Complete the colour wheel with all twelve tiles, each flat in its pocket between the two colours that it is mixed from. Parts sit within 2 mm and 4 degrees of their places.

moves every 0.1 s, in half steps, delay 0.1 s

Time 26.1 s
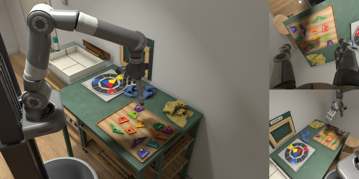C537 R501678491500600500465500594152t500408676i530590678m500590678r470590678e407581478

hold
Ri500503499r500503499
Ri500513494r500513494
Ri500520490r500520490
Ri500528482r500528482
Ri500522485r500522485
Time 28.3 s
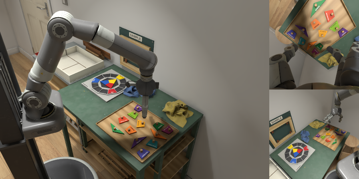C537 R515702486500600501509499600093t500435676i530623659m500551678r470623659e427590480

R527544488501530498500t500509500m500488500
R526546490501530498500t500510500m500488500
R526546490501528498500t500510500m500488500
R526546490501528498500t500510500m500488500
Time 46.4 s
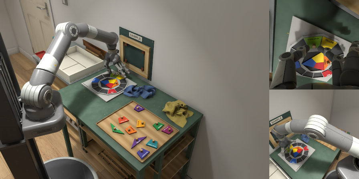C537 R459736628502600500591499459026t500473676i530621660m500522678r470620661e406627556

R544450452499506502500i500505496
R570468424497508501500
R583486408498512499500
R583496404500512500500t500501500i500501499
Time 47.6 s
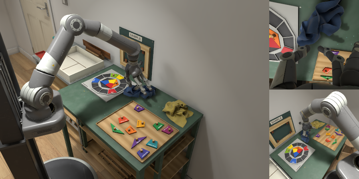C537 R500727563502600500576498435024t500475676i530625657m500522678r470625657e422606530

R528506375497512501500
R526514380497512501500
R518528407500510500500
R511536441500506500500
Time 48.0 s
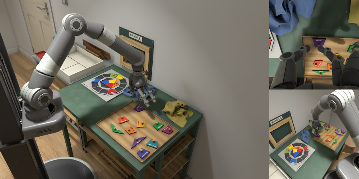C537 R505729540501600499570498429024t500475676i530625657m500522678r470625657e425603523

R504534471
R502526490
R500516500
R499508502
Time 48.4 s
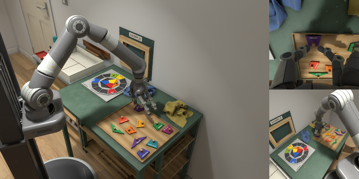C537 R506736534501600499569499428024t500475676i530625657m500522678r470625657e430605522

hold
hold
hold
R500510500t500502500m500498500
R500522500t500505498i500496503m500493498r500497503
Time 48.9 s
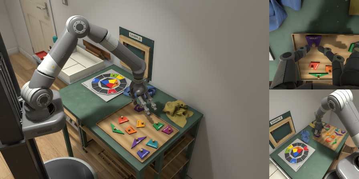C537 R506737534501600499569498428024t500475676i530625657m500522678r470625657e430606522

R500524500t500501500i500499500m500499500r500499500
R500518500t500504499i500498502m500495499r500498501
R500512500t500501501i500503498m500500501r500502498
R501508498t500501500i500501499m500499500r500502499
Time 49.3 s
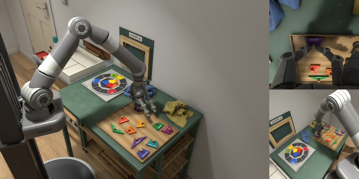C537 R506741535501600499569498428018t500478675i530623658m500519677r470622659e431608523

R501504498t500504499i500497502m500494498r500497503
R498502499t500504501i500500499m500497501r500501500
R500502500i500504497r500501499
Rt500499500m500501500r500502498
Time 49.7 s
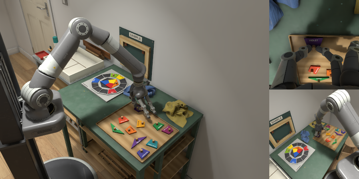C537 R506742534501600499569498428012t500481675i530618662m500516677r470624658e432608523

Rt500503498i500503498m500492496r500497502
Rt500507496i500495504m500486493r500494505
Rt500509496i500492506m500485494r500492506
Rt500509497i500489508r500493505
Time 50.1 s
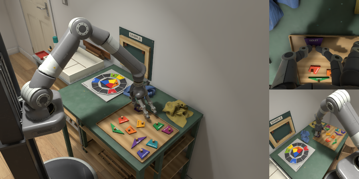C537 R506743534501600499569498428009t500482675i530619662m500514676r470616664e432608523

R500498500i500493505r500495503
R500492500i500497502r500499501
R498482499t500509497
R495466502498490499500
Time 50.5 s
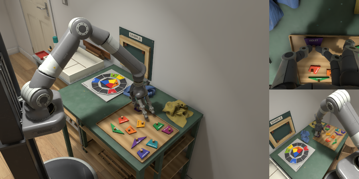C537 R506742535501600499569498428009t500482675i530606671m500514676r470606672e432608523

R490454507500476500500
R478452519500460500500i500503498m500485494r500500499
R465456528500450500500
R452466538500444500500
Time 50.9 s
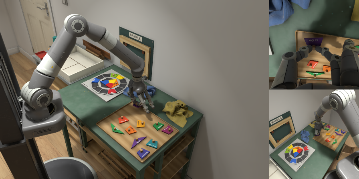C537 R503732537502600499584498445008t500482675i530605672m500514676r470607671e425600519

R446476541500440500500
R446486541499438502500
R447492540499438502500
R448498538499438502500
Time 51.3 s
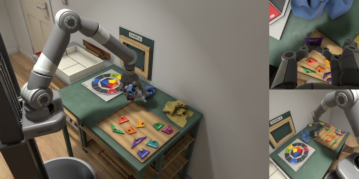C537 R491727546502600500599498489008t500482675i530605672m500514676r470602674e419595515

R450498537500438500500
R450500537500438500500
R452500538499438502500
R453500536501438503500
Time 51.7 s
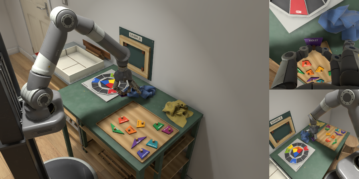C537 R480727554502600500593498536008t500482675i530605672m500514676r470602674e416593514

R453500536501438503500
R454500534500438500500
R454500534500438500500
R453500536500438500500
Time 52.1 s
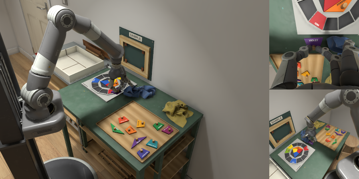C537 R471727562502600501570498572008t500482675i530605672m500514676r470602674e414592513

R453498536502438501500
R452498538501438503500
R452500538499438502500
R450502539500438500500
